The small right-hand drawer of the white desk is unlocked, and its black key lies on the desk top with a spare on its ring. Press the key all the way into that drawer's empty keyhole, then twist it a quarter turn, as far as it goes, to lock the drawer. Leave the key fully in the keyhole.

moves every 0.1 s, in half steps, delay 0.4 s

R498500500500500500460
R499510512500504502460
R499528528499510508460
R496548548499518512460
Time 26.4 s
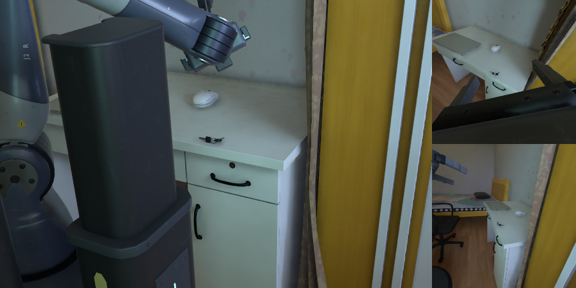C524 R498565509503533595590458511110e431496431

R496564564496524516460
R495574572490526515460
R495576572486526514460
R495578574484526514464
R495576572482526512500
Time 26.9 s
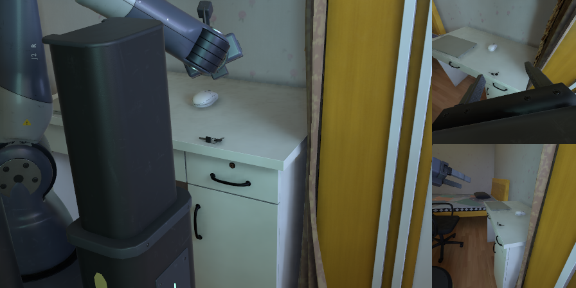C524 R497573517510534594594465503078e434497434

R495576572482526512500
R495576572480526512500
R495576574478526511500
R495574572478524511500
R495574572480526514500
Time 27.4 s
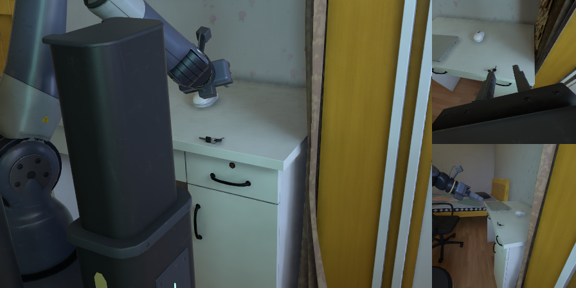C524 R497594537526548584596477483033e441501448

R495572572480526516500
R495574572480526516500
R498570568482526518500
R496564564486524518500
R493556556490520517500
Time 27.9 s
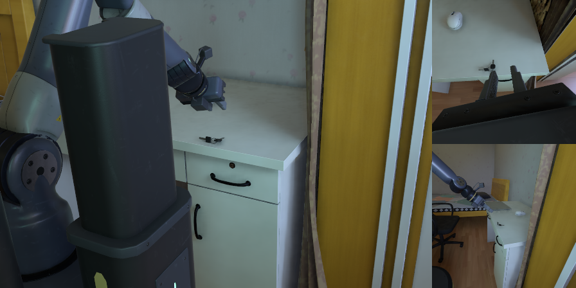C524 R496617559537568563591485462028e445514474

R495542540492516513500
R497528526495510509500
R498514516497506506500
hold
hold
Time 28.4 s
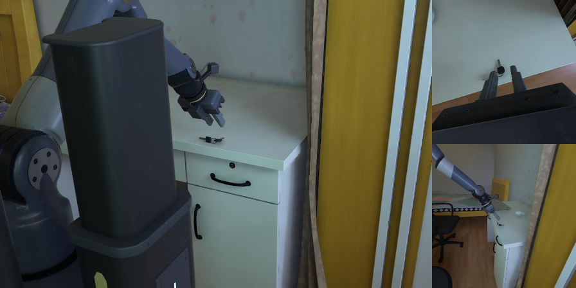C524 R495634576536581545584493445028e447530492

hold
hold
hold
R498496498
hold
hold
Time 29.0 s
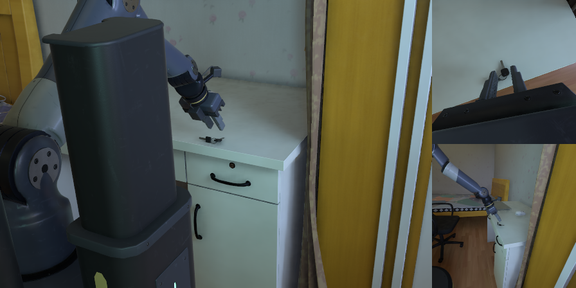C524 R495636578535583543582494443028e448533494

R500500498
R504510502
R505522509
R506528513502500500500
R505530511
R503524506
R502518502
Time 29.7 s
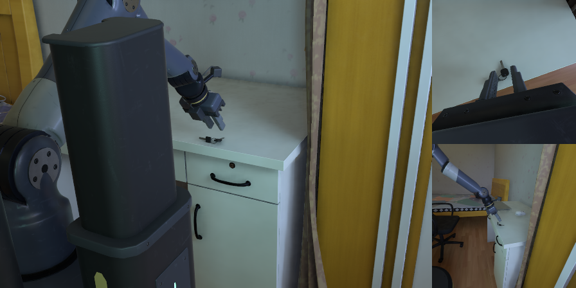C524 R496637578535583543582494443028e448535495

R502514502
R500512500
R500508500
R500504500
hold
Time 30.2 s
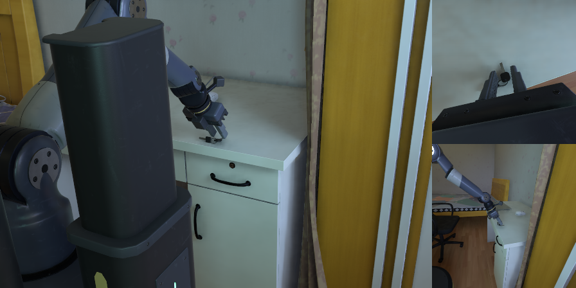C524 R497644581535583544582495443028e450540498

R498500498
R498500498500500500472
hold
hold
hold
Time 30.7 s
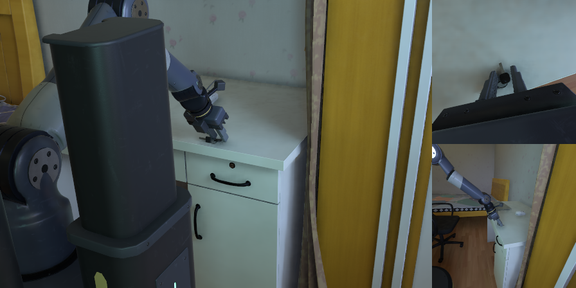C524 R498646581535583544582495443028e450541498

hold
hold
R498482498499498496500
R497466496497498494500
R495448491490496485500
R494442485483492478500
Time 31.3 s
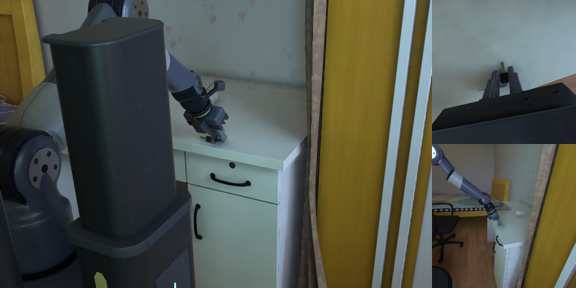C524 R497647581535583544582495443019e450541498

R493454477477494473500
R494474471475496473500
R496490467475496473500
R494498465473496472500
R494504465473496472500
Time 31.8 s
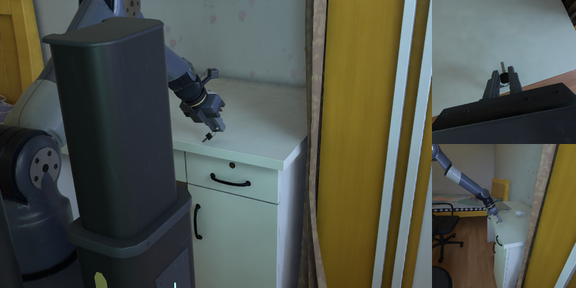C524 R496636578544582537583479448019e445534496

R494506465475496473500
R497508463477496471500
R496508465477496471500
R496508467477494471500
R496506469480494469500
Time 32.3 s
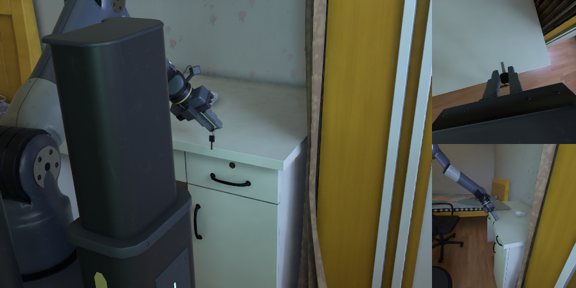C524 R495634570563575520575447461019e439534498

R497508473482494469500
R499508478484492468500
R500508482484490466500
R501508488486488466500
R503510490490488467500
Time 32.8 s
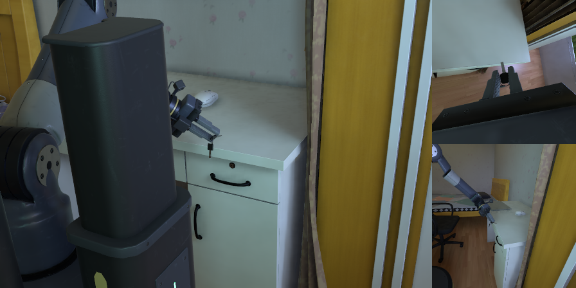C524 R494637561581558510558422478019e434539503

R505510495492488467500
R506510499494486467500
R506510499496484467500
R506510497498486469500
R506508499499486474500
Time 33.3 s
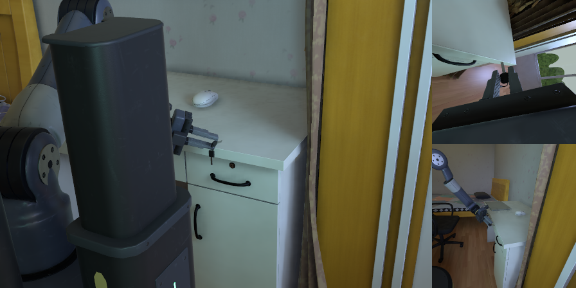C524 R495640557594531513532405495019e432550509

R504506499500488480500
R502504498500490486500
R500502498
hold
hold
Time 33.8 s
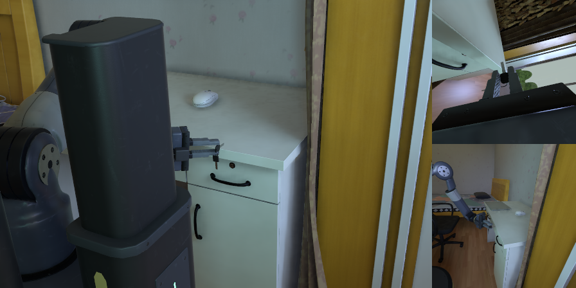C524 R496643558597505525505400500019e434562513

hold
R500504500
R500516500e500520500
R500532498500500498500e500536500
R500544498e500546500
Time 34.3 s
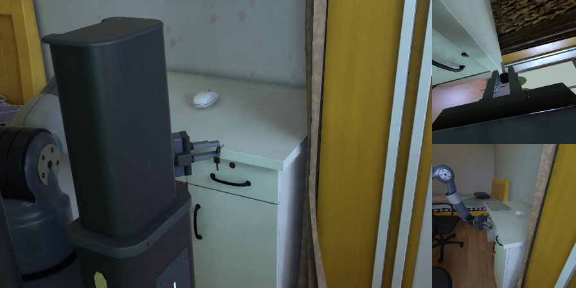C524 R496643557596501528500400501019e435564513

R500550498e500552502
R498548498e500548502
R498540498e500540500
R500538500e500538500
R500534500e500534500
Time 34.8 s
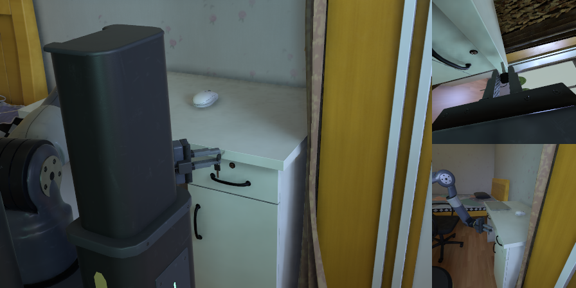C524 R497650557596500528500400501019e435571513

R500524498e500524498
R498508498e499510496
hold
hold
hold
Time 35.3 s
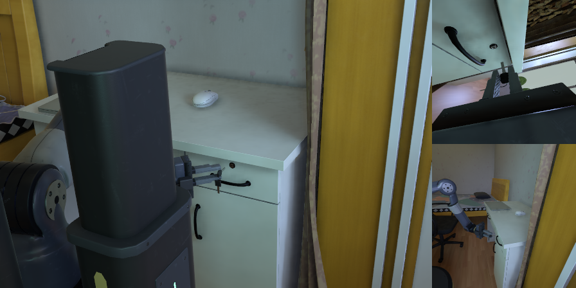C524 R497663557596500528500400501019e435584513

hold
R505500509502500502500
R512502520
R515504524502500502500
R513504526
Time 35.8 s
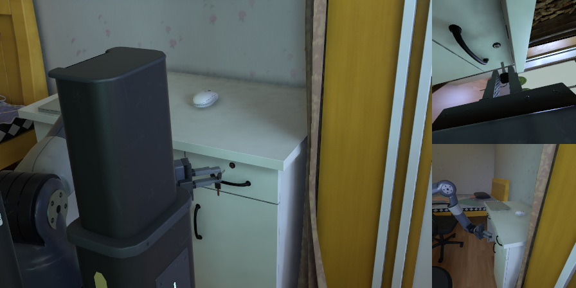C524 R497663557596500528500400501019e435584513

R509500521
R506500513
R505500509
R503498506
hold
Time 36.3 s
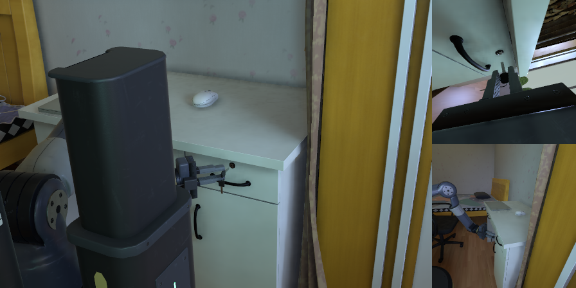C524 R500664563596501528501400499019e436587513

hold
hold
R500498500
hold
R502500502
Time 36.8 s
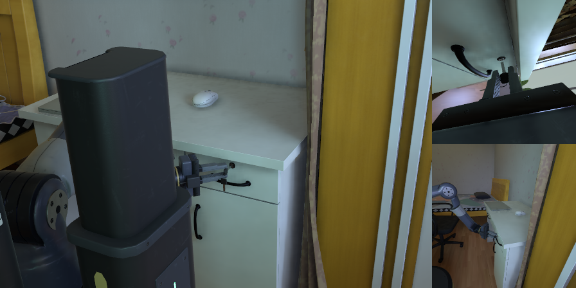C524 R501664565596501528501400499019e437587513

R503500506
R505498507
R505498507
R503498506
R503498506
R503498508
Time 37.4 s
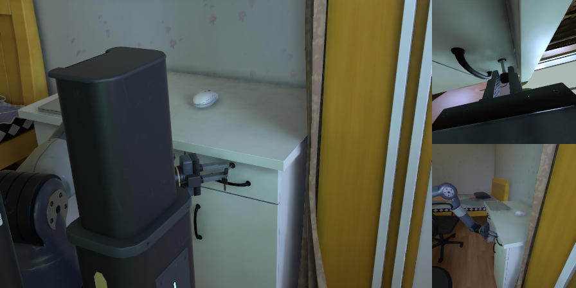C524 R502664566596501528501400499019e437588513

R505500509
R505500509
R503498508
R503498508
R503498508
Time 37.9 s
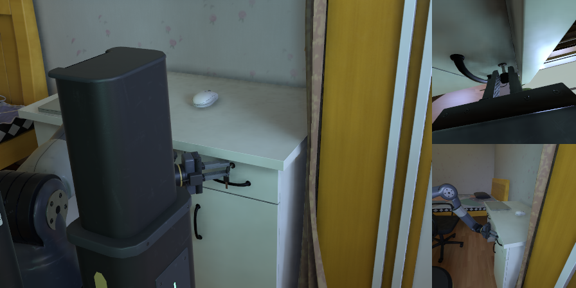C524 R503664569596501528501400499019e438589513

R503498504
hold
hold
hold
R502498502497500492500
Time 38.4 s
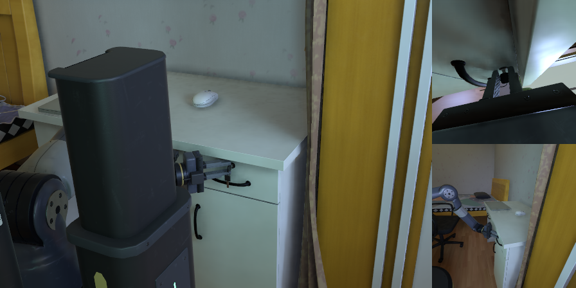C524 R504664570596501528501400499019e438590514

R502498502490500483500
R500498500487500474500
R502498500484500470500
R502498500482500468500
R502498502482498468500
R502498502482498468500
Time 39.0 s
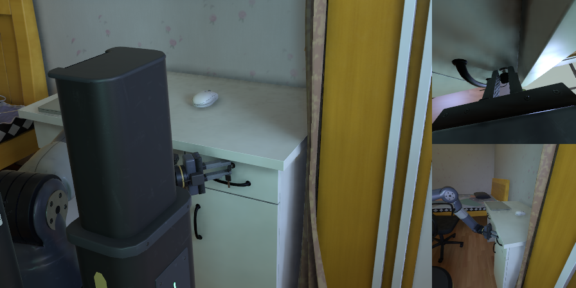C524 R504664570596491528490401505019e438596514

R502498502482500468500
R502498500482500466500
R502498500482500468500
R502498502482500468500
R502498502482500468500
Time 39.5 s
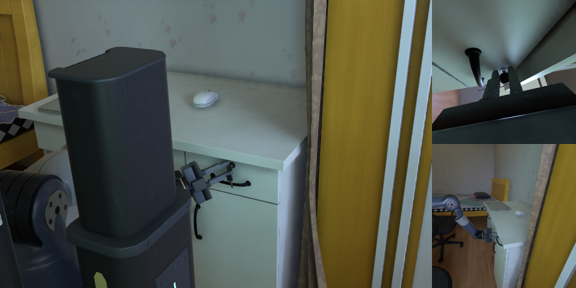C524 R504664570590470530463410520019e440606514

R502498502482500468500
R502498502480500467500
R502498502480500467500
R502498502482500468500
R502498502482500468500
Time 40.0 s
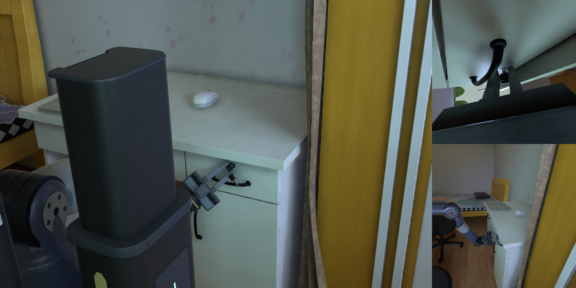C524 R504664570576446538435433536019e447621511

R502498502482500468500
R502498502482500468500
R502498502480500467500
R502498502480500467500
R502498502482500468500
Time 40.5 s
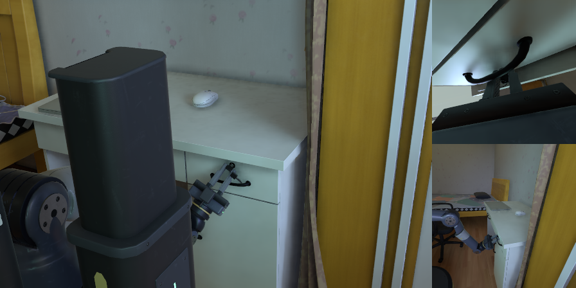C524 R504665570556433548418464545019e454630506

R502498502484502470500
R502498502485502474500
R500496502487502478500
R500496502487500478500
R502498502488500480500
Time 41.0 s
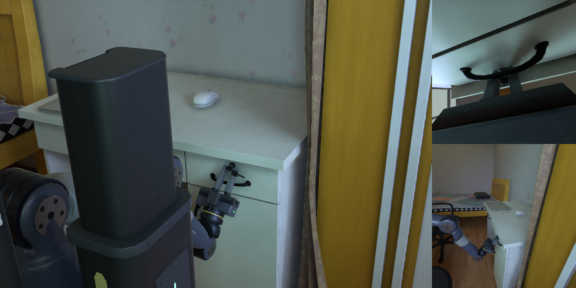C524 R504665570537428559413495548019e461633501

R502496502490500481500
R500496502490502483500
R500496502492502485500
R500496502495500491500
hold
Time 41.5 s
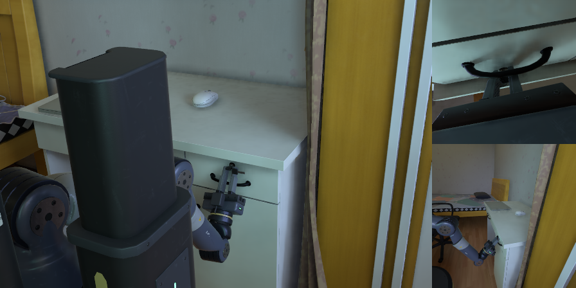C524 R504665570520429568415521548019e468633497

hold
R498498500500500500514
R498498500500500500510
hold
hold
